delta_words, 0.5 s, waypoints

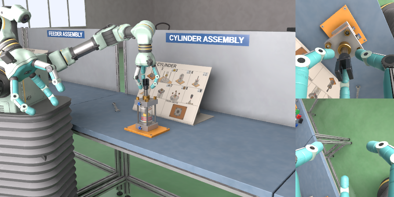R -257 197 792, 62 75 -24, -69 66 28, 86, tips 0 -51 147, 45 25 147, -45 25 147. L -13 291 1404, 0 100 0, -73 0 -68, 43, tips 0 29 146, 25 -15 146, -25 -15 147. Base. Camera 504, 0 24 97, 100 2 0

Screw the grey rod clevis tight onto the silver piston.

R right 0 tipaway 0 open 1t500499500i500500500m499500500 L up 7 ccw 70 open 1t500501500i500500500m500500500 B500500500
